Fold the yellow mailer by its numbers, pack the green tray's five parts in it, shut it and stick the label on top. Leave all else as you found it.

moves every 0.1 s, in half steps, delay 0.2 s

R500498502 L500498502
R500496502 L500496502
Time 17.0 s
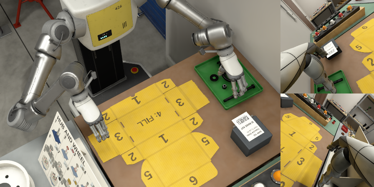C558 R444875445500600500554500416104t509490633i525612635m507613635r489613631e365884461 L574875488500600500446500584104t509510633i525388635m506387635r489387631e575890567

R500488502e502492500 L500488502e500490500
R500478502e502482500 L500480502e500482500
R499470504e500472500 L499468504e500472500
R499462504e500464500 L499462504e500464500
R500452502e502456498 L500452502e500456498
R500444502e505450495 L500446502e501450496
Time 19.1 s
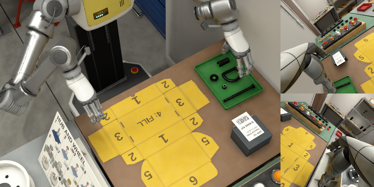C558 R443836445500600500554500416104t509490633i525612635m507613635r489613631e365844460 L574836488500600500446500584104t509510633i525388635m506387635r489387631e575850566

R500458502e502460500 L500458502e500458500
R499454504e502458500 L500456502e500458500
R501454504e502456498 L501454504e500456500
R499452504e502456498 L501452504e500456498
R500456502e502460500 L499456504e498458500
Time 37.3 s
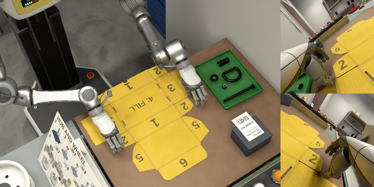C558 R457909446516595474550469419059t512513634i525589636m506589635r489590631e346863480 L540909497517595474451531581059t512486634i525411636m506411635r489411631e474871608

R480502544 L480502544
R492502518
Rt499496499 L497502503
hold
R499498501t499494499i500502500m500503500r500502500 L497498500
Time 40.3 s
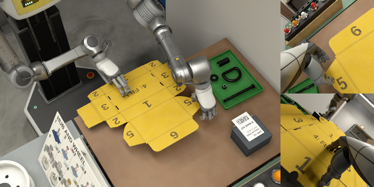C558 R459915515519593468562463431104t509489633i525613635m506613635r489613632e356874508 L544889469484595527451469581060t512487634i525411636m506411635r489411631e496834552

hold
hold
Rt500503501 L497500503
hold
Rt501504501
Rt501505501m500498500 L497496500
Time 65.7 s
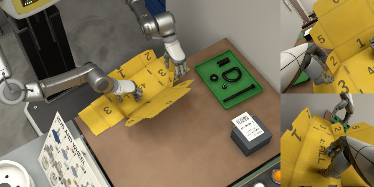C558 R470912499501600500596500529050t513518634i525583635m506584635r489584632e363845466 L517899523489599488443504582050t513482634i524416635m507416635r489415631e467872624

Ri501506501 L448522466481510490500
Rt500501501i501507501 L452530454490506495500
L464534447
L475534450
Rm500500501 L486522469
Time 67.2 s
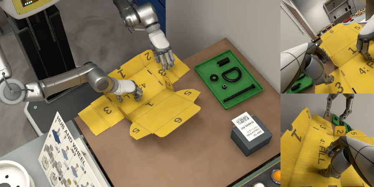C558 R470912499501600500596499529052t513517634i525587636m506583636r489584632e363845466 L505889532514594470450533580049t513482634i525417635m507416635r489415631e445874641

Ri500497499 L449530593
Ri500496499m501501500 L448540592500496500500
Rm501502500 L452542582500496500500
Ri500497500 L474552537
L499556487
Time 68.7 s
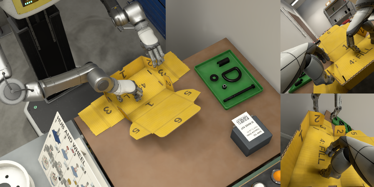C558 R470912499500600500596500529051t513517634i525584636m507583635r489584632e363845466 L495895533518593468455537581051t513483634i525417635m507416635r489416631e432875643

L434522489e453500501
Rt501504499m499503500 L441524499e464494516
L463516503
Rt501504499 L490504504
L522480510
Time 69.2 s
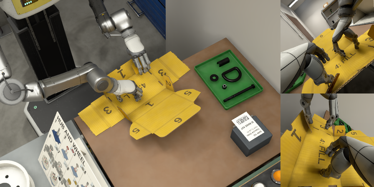C558 R470912499501600500596499529050t513518634i525584636m506585635r489584632e363845466 L481900529518593467456537581048t513481634i525417635m507416635r489416631e421876642

Ri499495499 L547460517t500501499
Rt500503500m500500501 L563450519
L568448520500496500500t500501500
Ri500497500m501500500 L574446517500492500500
Rt500508500i500497500m501498500 L571450514500488500500t500501501
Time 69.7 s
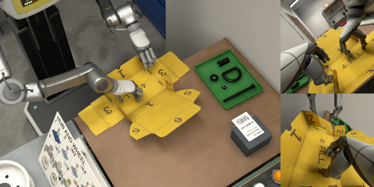C558 R470912499501600500596499529049t513518633i524582635m506585635r489584632e363845466 L493891533518593467455537581049t513481633i525417635m507416635r489416631e434874645

Rt500509500 L546466507
Rt500508500
Rt500506500i500498500m500498500 L500498500500498497500
Rt500504500i500499500
Rt500503500
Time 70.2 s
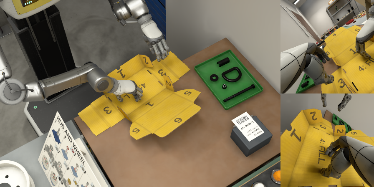C558 R470912499500600500596500529048t513519634i524582635m507584635r489584632e363845466 L503884535520593468451537578050t513482634i525417635m507416635r489416631e442873645

R493516498500502500500t500501500i501500500
R493516495500514500500
R492516494500524500500
R493516495500522500500m500501500
Rt500499500
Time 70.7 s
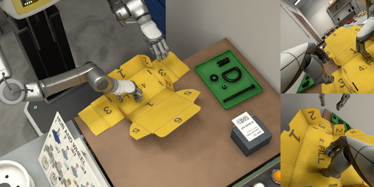C558 R470912498500600500598500521047t514520634i526582635m507583635r489584632e362847468 L503885535521593468450538578050t513482634i525416635m507416635r489416631e442873644

L500498500
hold
Ri499501501 L502502506t500501500i500498500m500499500r500499500
L518522535489496496500t499505500i500495500m500495500r500495500
L534542569478490493500
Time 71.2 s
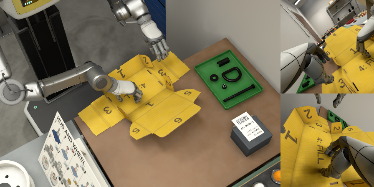C558 R470912498500600500599500517047t514520633i526582635m507583635r489584632e361849469 L503885536521593468450538578050t513482634i525416635m507416635r489415631e442873645

L544554592472488493500
L545554594471488491500
L542558583474488491500
L534566566478490493500
L520578538488494495500
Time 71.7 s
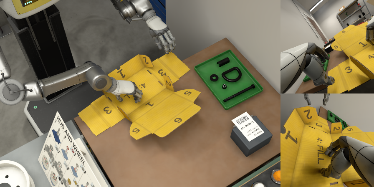C558 R470912498501600500599499517047t514519633i525582635m507584635r489584632e361849469 L513897555530582451447557563059t512487634i525412635m507411635r489411631e427867659

L509584513
L506570492
L513550478
L522524467
L526506463
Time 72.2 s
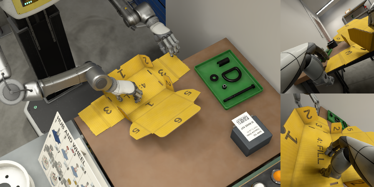C558 R470912498501600500599499517047t513519633i525581635m507584635r489584632e361849469 L517915558533578447447562558060t512487634i525412635m507411635r489411631e427869656

L519498473
hold
hold
hold
L499464499500502500500
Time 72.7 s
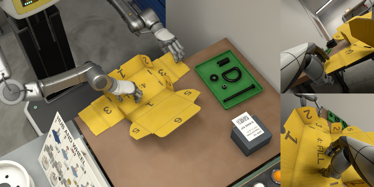C558 R470912498501600500599499517047t513519633i525581635m507584635r489584632e361849469 L521916553533579448447561559060t512487634i525412635m507411635r489411631e430871651

L499430496500504500500
L496410490500508500500
L488412484499510499500
L480416478499512499500t500498499
L471422473499512499500
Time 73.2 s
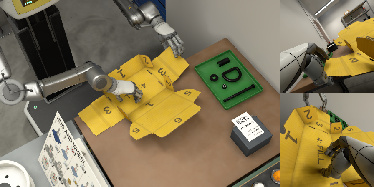C558 R470912498501600500599499517047t513519633i525581635m507584635r489584632e361849469 L520900551531578446450561561062t512489634i525412635m507411635r489411631e434868657

L462428466499510501500t501497499
L453434462499510501500t501497500
L445442458499512499500
L440452457499512499500
L435466453499510499500
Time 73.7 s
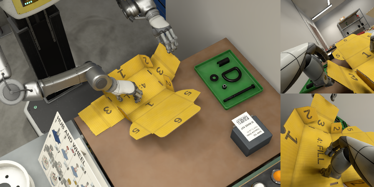C558 R470912498501600500599499517047t513519633i525581635m507584635r489584632e361849469 L510883542526578443456562565059t512487633i525412635m507411635r489411631e437867658

L432476450500510500500t500498501
L430486447
L432496448499504501500
L435508451t500499500
L445514458
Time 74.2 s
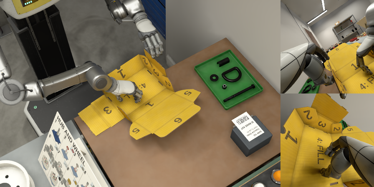C558 R470912498501600500599499517047t513519633i525581635m507584635r489584632e361849469 L494877530523578441461563567059t512486634i525412635m507411635r489411631e431872650

L465512475
R493508501499500501500 L492502494
R490472506499496501500t500498500i500503500m500501500r500501500 L532492525
R485430510499490501500t499495501i500504500m500503501r500504500 L566484551t500501499
R488394513499488501500t499494501i500505500m500505501r500505500 L581490567500496500500
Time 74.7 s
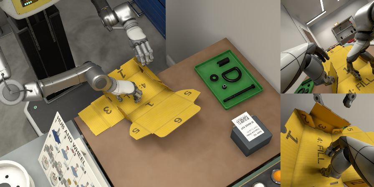C558 R469911498500600500598500518048t513519634i525583636m507584635r489584632e360849469 L489879525522578441461563567058t513485634i525412635m507411635r489411631e426874646

R485388516499488501500t499495500i500504500m500504500 L573504574500494500500
R478402511500494497500 L549518585500492500500t500501500
R470422505500502494500e479472473 L520520589503492500500t500498500i500502500m500502500r500502500
R460450498499516490500 L499504559513504499500t501496501i500505500m500505500r500505500
R455474492498526486500 L489486521521518500500t500496500i499502500m500501500
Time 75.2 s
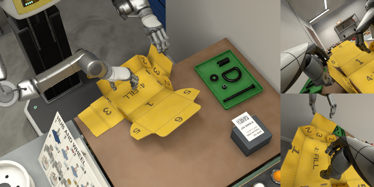C558 R465887501502600499597498524060t512513634i525588635m507589635r489589632e358838459 L504881545524578442457562566058t513486633i525412635m507412635r489411631e434864663

R454490490498532483500 L490476495527526500500t501484498i499508499m500504499
R453494489498534483500 L489476491530528503500t500499500i500501500m500502500
R451494490498534483500 L488478487530528503500t500492500i500506500m500504500
R448492490498536483500 L483482483528528502500t499506501i500498501m500500501
R448492490497536481500 L480488475526532499500i500498500e622434478
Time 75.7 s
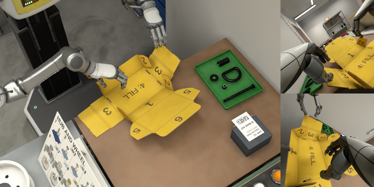C558 R454883498516599496599484498060t512513634i525589635m507589635r489589632e341850465 L501877547512590457472544585044t514478634i525418635m507417635r489415631e461848673

R448494490497534481500 L478492469521534497500t499506500m500499500e616434465
R451494490497534481500 L478500460519536497500e611438453
R451496490497534481500 L476506455517536498500e604444440
R451504490497536481500 L476508452517536498500
R450512488497534481500e442540573 L473506452517536498500
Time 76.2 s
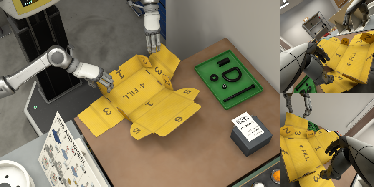C558 R443881495529595488590469469060t512513634i525589635m507589635r489589632e325863480 L496877539504596473500527596050t513482634i525416635m507416635r489415631e489832664

R446522487494534481500e438534578 L473506452519536497500
R444534485491534481500e435530584 L473506452519536497500
R444544485491534481500 L473506452517534498500
R446548487490532480500 L473508452517534498500
R446550487490532480500 L476516452517534498500
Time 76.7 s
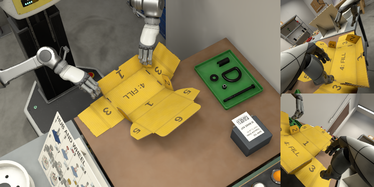C558 R430887490539588474571453447060t512513634i525589635m507589635r489589632e308872500 L490879527500599489530510595050t513482634i525416635m507416635r489415631e509823643

R447550485491532481500e457510578 L480526456514532498500
R453556489493528483500e469506559 L488548468510520499500
R462562491492522485500e480504544 L497568479
R476574494495514491500e494504524 L504584486
R490582495 L506590489
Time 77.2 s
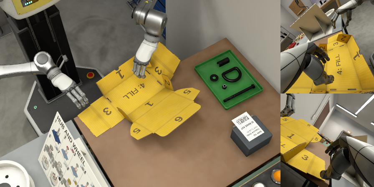C558 R419901486544579458547440436060t512513634i525589635m507589635r489589632e298875518 L487890518500600500550500587050t513482634i525416635m507416635r489415631e514827624

R504570489 L506590489
R514548480 L506584489
R523522469 L503564492
R526506463 L500542497
R517496474 L499520501
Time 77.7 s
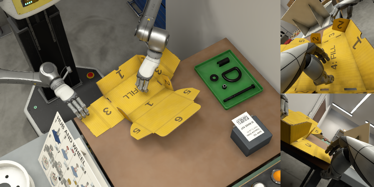C558 R421916481544578456545438435060t512513634i525589635m507589635r489589632e302876517 L489911515500600500550500587050t513482634i525416635m507416635r489415631e508838620

hold
Rt500501500
Lt500498501m500499501
R501494499t500502500 L498516504i500498501
R502466490500494500500t500503500e490492480 Lm500498501
R505434482500490500500e485486465
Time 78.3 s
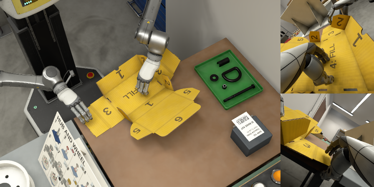C558 R423915478544578456545439435061t512511634i525589635m507589635r489589632e304876515 L489912515500600500550500587050t513483634i525417635m507417635r489416631e508838619

R514416482500488500500t501505500e490486461
R525414489499488499500t502510501e504492465 Lt500498500
R534416499497488500500t502510501e516496470 Li500497501
R537420512497490500500t501508500e526498475
R544424525499490499500t501507500e537502481
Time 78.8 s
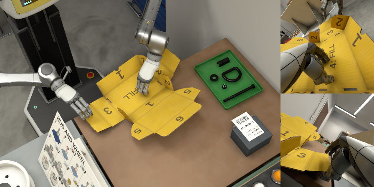C558 R427899476547579460550439439062t512511634i525589635m507589635r489589632e304874507 L489912514501600500549500587050t513483634i524417635m506416635r489416631e508839619

R547434536499490499500e543506486 Lt500498500i501498500
R553444542499490499500t500503500e553510491 Lt500498500m500499500
R557452546500490500500t500502500e560510495
R562462549500488500500t500501500e564512500 Lt500498500
R565474552500490500500t500499500e566510506 Li502499500
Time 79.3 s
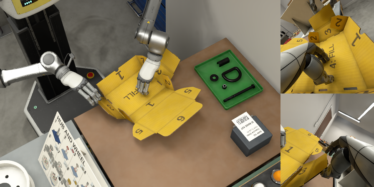C558 R439882484551578463555438445056t513516634i525589635m507589635r489589632e316875504 L489912514500600499549500587050t513482634i524416635m506416635r489416631e508839619

R566486554499494499500e570512516
R565498555t500499500e571512526
R561508551500498500500t500499500 Lm500500501
R552512544 Li500500501
R532510528
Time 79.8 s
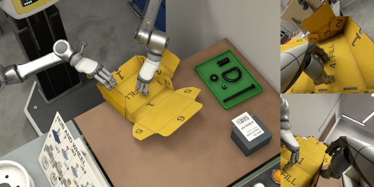C558 R455878498553577466558437448058t513515634i525589635m507589635r489589632e333878509 L489912514501600500549500587051t513482634i526415635m506416635r489416631e508839619

R507502507t500499499
R466492474501500499500
R433486445e433490463 Li500501500m500501500
R414494432501504499500t500498500e413486459
R410504438500506500500t500497500i500501500m500501500r500502500e410484473 Li499501500
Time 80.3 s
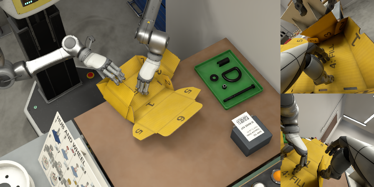C558 R457878499553578466558437448058t513514633i525589635m507589635r489589632e330878508 L490912514500600499549501587050t513482634i526415636m506415636r489416631e508839619

R411514466500508500500e412490500
R421512489504510502500e427492514 Lt501497500
R460484476514510507500t500500501i500501500e484494490
R510452448525508513500e548490452
R547442429533504516500e590484426
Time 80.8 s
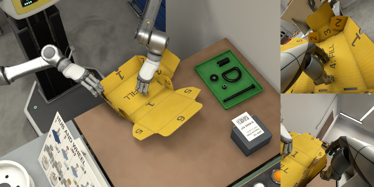C558 R435880489551579466556439443062t512511633i525589635m507590635r489591632e312875505 L489912514500600499550500587050t513483634i525416636m506416635r489416631e508838619

R560448426534502515500e598474421 Lt501497500
R570468425530500513500e594468428 Li499501500
R577488424528500510500e586464435
R583502422528498507500e583460440 Li499502500
R583508422528498507500e580458445 Lm501500500
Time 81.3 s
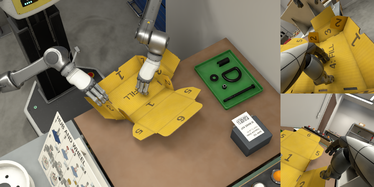C558 R449869472539591488561464429062t512512634i525590635m507590635r489591632e335868487 L489912514500600499550500587050t513483634i525416635m506417635r489416631e508838619

R584508420528498507500e583452448 Lt501496500
R584508420528498507500e582446451
R584508420527498506500e585440457
R583512419525500507500e587436463
R580518419522500507500 Lm500499500
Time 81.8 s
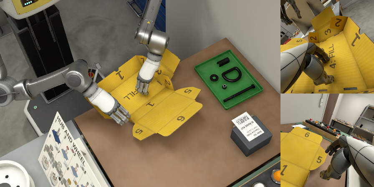C558 R470872453532594513565488425062t512512634i525590635m507590635r489591632e357855474 L489912514500600499550500587050t513483634i525416635m507417635r489416631e508838619

R576528420519498507500
R570538419514496507500 Li499503500m499499500
R560544423507498507500
R536532450501500504500
R511514479
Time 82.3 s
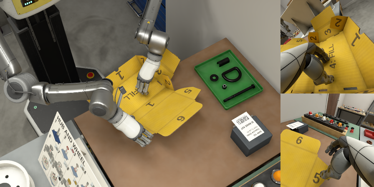C558 R490878434524592531567507426062t512512634i525590635m507590635r489591632e381836470 L489912514500600499550500587050t513482634i525416635m507416635r489416631e508838619

hold
Lt501496500
Li499504500
Lm500501500
R515504505500498500500 Lt501495500
